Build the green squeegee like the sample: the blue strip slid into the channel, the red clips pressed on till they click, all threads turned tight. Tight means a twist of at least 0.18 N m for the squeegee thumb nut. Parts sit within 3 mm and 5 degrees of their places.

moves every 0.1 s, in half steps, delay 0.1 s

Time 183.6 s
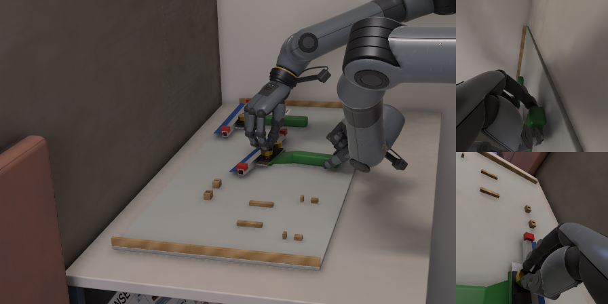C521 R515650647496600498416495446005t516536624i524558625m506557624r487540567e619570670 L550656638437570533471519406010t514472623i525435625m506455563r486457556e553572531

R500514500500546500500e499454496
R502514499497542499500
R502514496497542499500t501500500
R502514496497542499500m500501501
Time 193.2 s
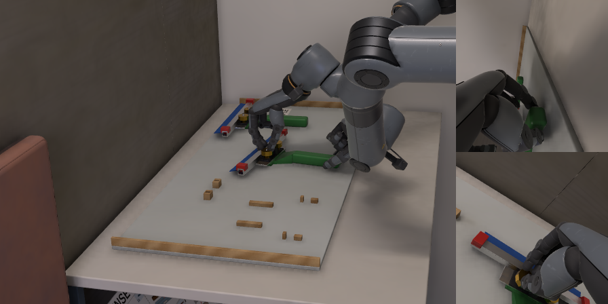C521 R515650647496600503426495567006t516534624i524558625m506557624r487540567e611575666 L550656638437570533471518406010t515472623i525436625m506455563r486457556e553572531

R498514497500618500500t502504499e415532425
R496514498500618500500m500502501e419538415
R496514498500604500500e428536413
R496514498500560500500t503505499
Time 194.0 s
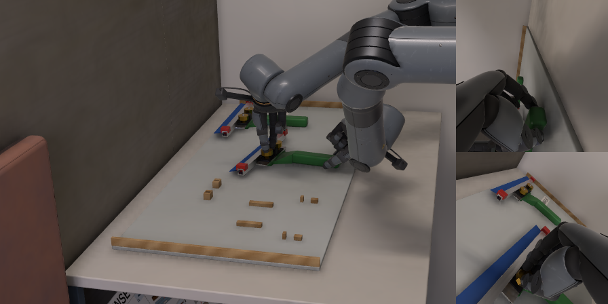C521 R515650647502600505522495597005t517536623i524558625m506558624r487540567e593582646 L550656638437570533471519406010t515472623i525436625m506455563r486457556e553572531

R496506501
R496500501501488502500t501500500m500503502
R496498501499446503500
R496498501499404503500t499500500i500498500m500501501e561470577
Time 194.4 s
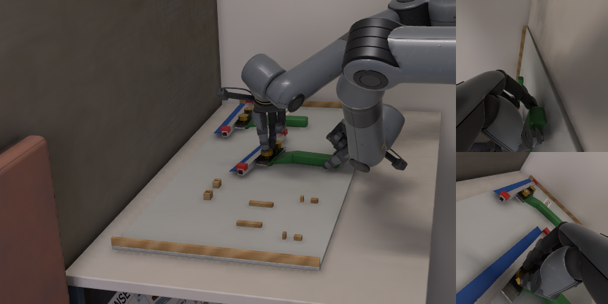C521 R515649647501600505504495600006t518537624i525560625m506559626r487540567e596581651 L550656638438571533471519406010t515472623i525436625m506455563r486457556e553572531

R501500502499386503500
R502500499499382503500t499500500m500499499e581466575
R501500497499382503500m500498499
R502500496499384503500m500498499
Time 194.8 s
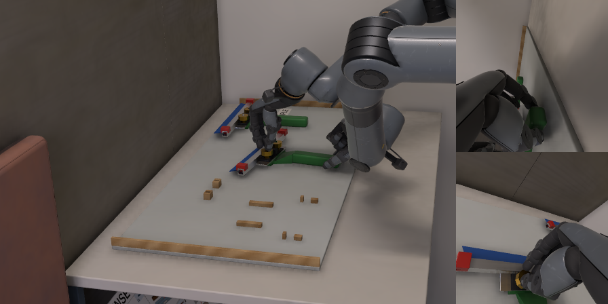C521 R515649647497600504427495568005t517536624i524558625m506559625r487540567e613574667 L550656638437571533471518406010t515472623i525436625m506455563r486457556e553572531

R504502499498384501500e564470536 Le501500502
R503500501498390501500e540454519
R500498500497416502500
R498498501497444502500e497464495
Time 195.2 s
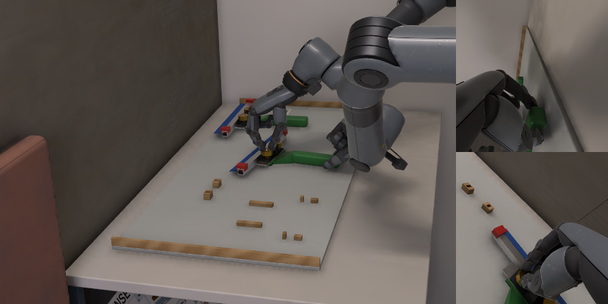C521 R516649647496600501400496498005t517536624i524558625m506558625r487540567e621567671 L550656638437570533471518406010t515472623i525436625m506455563r486457556e553572531

R498500501498458501500
R499500503499460503500
R499500503501460502500e488494494
R498500501500458500500e498532504
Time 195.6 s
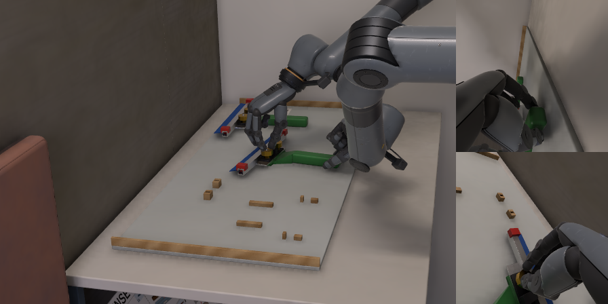C521 R515649647494600499406494467005t517536624i524558625m506558625r487540567e619562669 L550656638437570533471519406010t515472623i525436625m506455563r486457556e553572531

R500502500499450498500e506564508
R501502502500444500500
R501500502500442500500e484560491
R498502501500448500500
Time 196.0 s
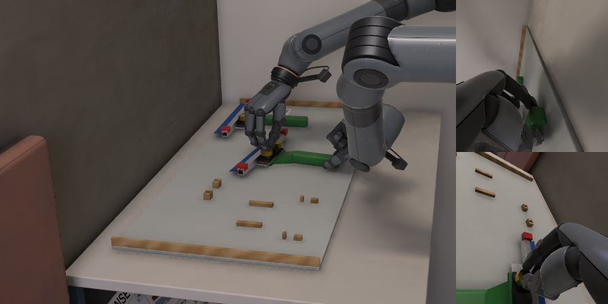C521 R516649647496600496426495433005t517536624i524558625m506558625r487540567e617575670 L550656638437570533471518406010t515472623i525436625m506455563r486457556e553572531

R498512501500472500500
R498516501500498500500
R500516500502526499500
R500516500502548499500t499499500
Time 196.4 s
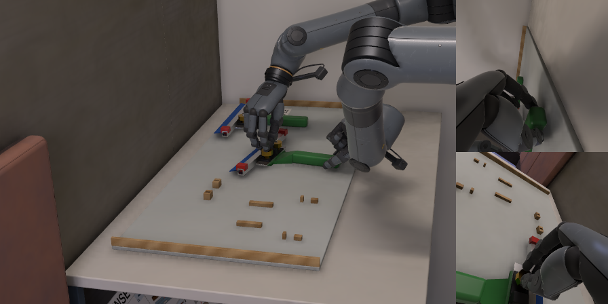C521 R516650647496600497429495430004t517537623i524558625m506558625r487540567e617577669 L550656638437570533471518406010t515472623i525436625m506455563r486457556e553572531

R499516498500556500500
R499514498500554500500
R500514500499550498500i500502500e504452499
R500514500497546499500e502468499
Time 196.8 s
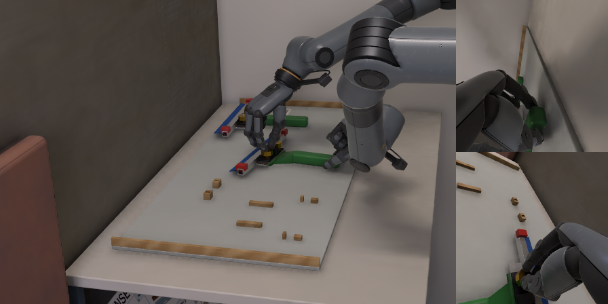C521 R515650647495600499407495464005t516535624i524556624m506557624r487540567e620568671 L550656638437570533471518406010t515472623i525436625m506455563r486457556e553572531

R502514499499544498500i500503500e511496505
R503514498499544498500t501501500m500502500e513522508
R503514498497544499500i500500501e513530508
R501514497497562499500t502501500i500499500m500502501e502540503 Lt505472490
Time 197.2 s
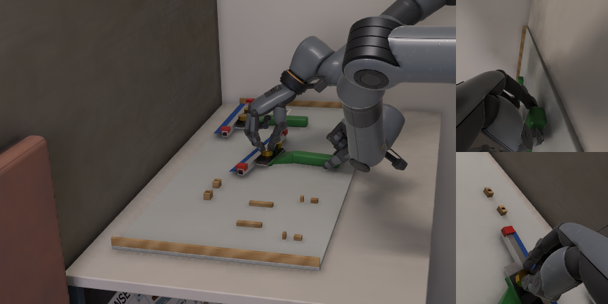C521 R515650647495600500400495496006t516536623i525559625m506558624r487540567e622569672 L550656638437570533471519406010t515472623i525436625m506455563r486457556e553572531

R498514497499588498500t502502500i500500499m500500501
R498514497500604500500t502506499i500498499m500498500r500500499e458534478
R498514497500610500500t502510497i500497499m500497499r500500497e435528462
R496514498500614500500m500496498e422532447
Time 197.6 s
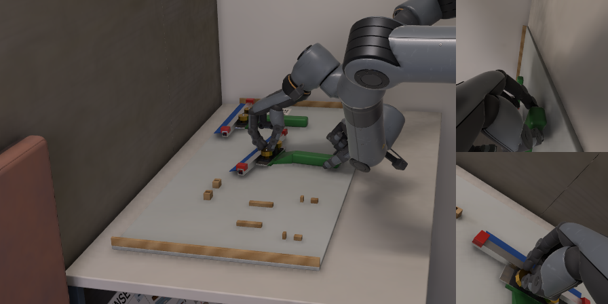C521 R515650647496600504424495565004t516536624i524557624m506557624r487540566e614576668 L550656638437570533471519406010t514472623i525436625m506455563r486457556e553572531

R494514499499616498500t502509497m500497499r500500497e417536433
R496514501499616498500t502506498i500499499m500500501r500500497e419536422
R496514501500616500500i500498499m500501500r500500497e422536411
R496508501502592499500i500498499m500501500r500500499
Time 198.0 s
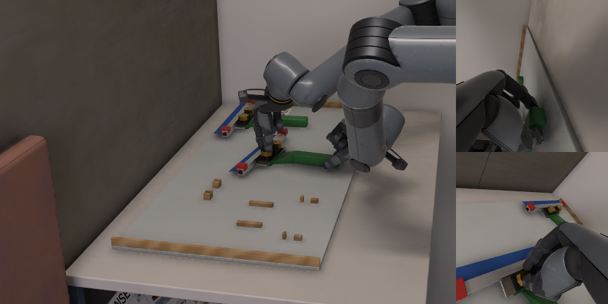C521 R515650647500600504503496600003t515537623i525558624m506554623r487540562e597583652 L550656638437570533471519406010t514472623i525436625m506455563r486457556e553572531

R497500499502542499500t502502500i500499500m500503501r500500502
R497496502503484501500t502498501i500500501m500504502r500500504
R497496502502428503500t501496501r500500505
R501496502501396504500t501498501i500498500m500501501e571466585
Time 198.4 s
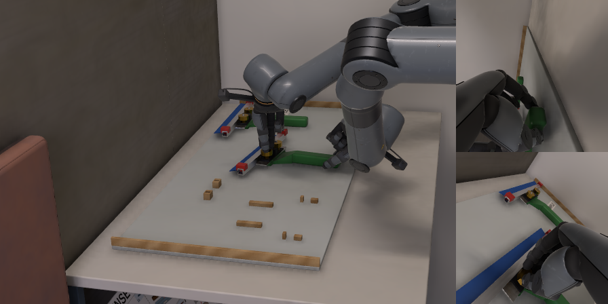C521 R514649647500600505495495600006t517537623i525559625m506558624r487540565e598583653 L550656638438571533471519406010t514472623i525436625m506455563r486457556e553572531

R503498501499386503500
R502500499498384501500
R501502497498382501500e582472560
R502500499499384503500
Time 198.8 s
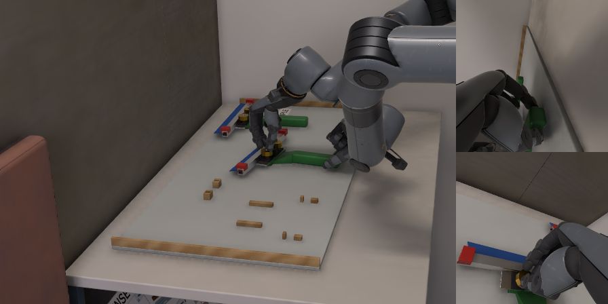C521 R515649647497600504428495569006t517536624i524558625m506558625r487540567e611578666 L550656638437571533471519406010t514472623i525436625m506455563r486457556e553572531

R502500499499382503500e555458530
R501498502498398501500
R499498503497430502500
R498500501497452502500e494466495
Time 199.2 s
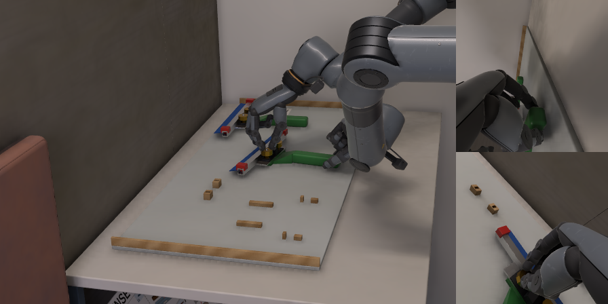C521 R516650647495600500400495492005t517536624i524557625m506558625r487540567e622568672 L550656638437570533471519406010t514472623i525436625m506455563r486457556e553572531

R498500501498458501500
R498498501501458502500
R499500503501456502500
R498500501500450500500e497546502
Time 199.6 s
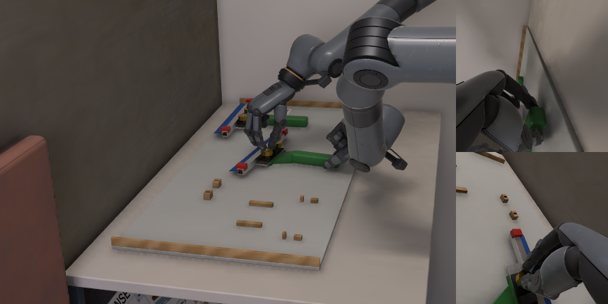C521 R515649647495600498408494461005t517536624i524557625m506558625r487540567e619564670 L550656638437571533471519406010t514472623i525436625m506455563r486457556e553572531

R500502500502446499500
R501502502500442500500
R498500501500446500500e484578487
R500502500500466500500
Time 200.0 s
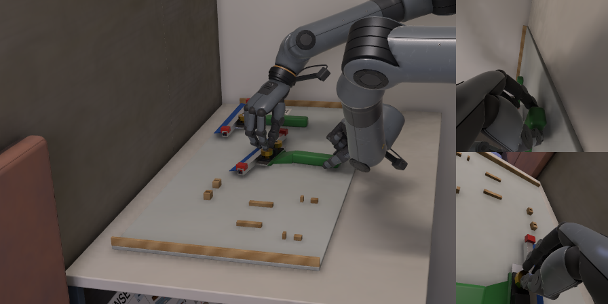C521 R515649647496600496432495427005t517536624i524557625m506558625r487540567e617579669 L550656638437571533471519406010t514472623i525436625m506455563r486457556e553572531

hold
R498498501
hold
hold
hold
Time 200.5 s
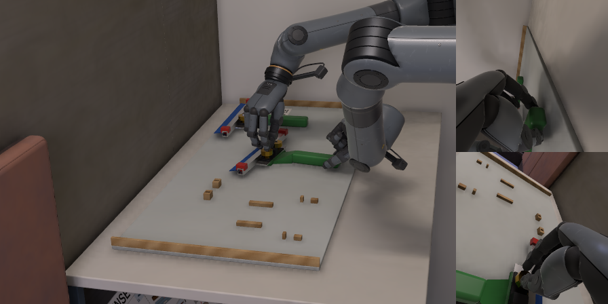C521 R516649647496600496435495424005t517536624i524557625m506558625r487540567e616581668 L550656638437571533471519406010t514472623i525436625m506455563r486457556e553572531

R498510504
R497518507
R498528504
R498540501499504498500
R499540503499526498500t499500500i500501500
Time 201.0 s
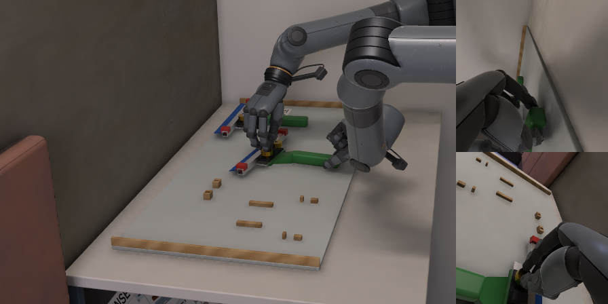C521 R515650647495600496435494424005t517536624i524557624m506557624r487540567e616582668 L550656638437570533471519406010t514472623i525436625m506455563r486457556e553572531

R499542503501552497500
R499542503499562496500e523460516
R499542503498556497500i500502501
R499542503498550497500
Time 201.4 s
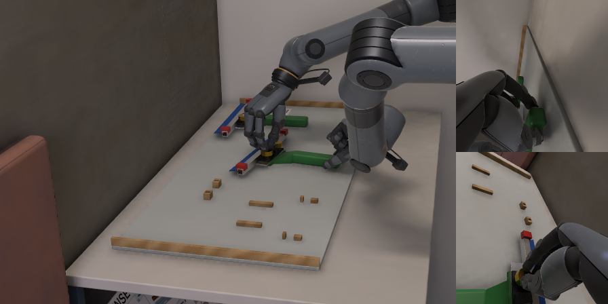C521 R515650647494600498415494448005t517536624i524556624m506557624r487540567e620576671 L550656638437570533471519406010t514472623i525436625m506455563r486457556e553572531

R501542502498548497500i500503501e505494504
R503542501496546498500 Lt507472490
R502542499498554497500m500501501
R500542500498568497500t501501500i500504502
